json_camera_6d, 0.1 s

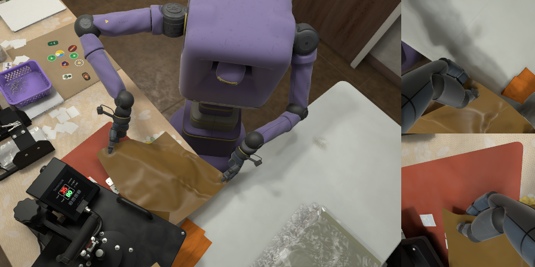R -338 65 1192, -10 97 -23, -25 20 95, 0, tips 24 34 105, 26 48 106, 7 48 106. L 91 182 1270, -78 59 -21, -6 -41 -91, 0, tips 24 -35 104, 26 -48 106, 7 -48 106. Camera 1279, 11 -46 -88
{"right": {"position": [-0.338, 0.065, 1.192], "rotation": [-0.964, -0.153, -0.219, -0.248, 0.203, 0.947], "gripper": 0.000, "thumb": [0.024, 0.034, 0.105], "index": [0.026, 0.048, 0.106], "middle": [0.007, 0.048, 0.106]}, "left": {"position": [0.091, 0.182, 1.270], "rotation": [0.625, 0.695, -0.355, -0.063, -0.408, -0.911], "gripper": 0.000, "thumb": [0.024, -0.035, 0.104], "index": [0.026, -0.048, 0.106], "middle": [0.007, -0.048, 0.106]}}

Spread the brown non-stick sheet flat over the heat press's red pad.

{"right": {"position": [-0.339, 0.064, 1.190], "rotation": [-0.963, -0.154, -0.219, -0.248, 0.202, 0.947], "gripper": 0.000, "thumb": [0.024, 0.037, 0.104], "index": [0.026, 0.045, 0.105], "middle": [0.007, 0.045, 0.105]}, "left": {"position": [0.099, 0.163, 1.261], "rotation": [0.622, 0.708, -0.334, -0.053, -0.388, -0.920], "gripper": 0.000, "thumb": [0.024, -0.038, 0.103], "index": [0.026, -0.045, 0.105], "middle": [0.007, -0.045, 0.105]}}
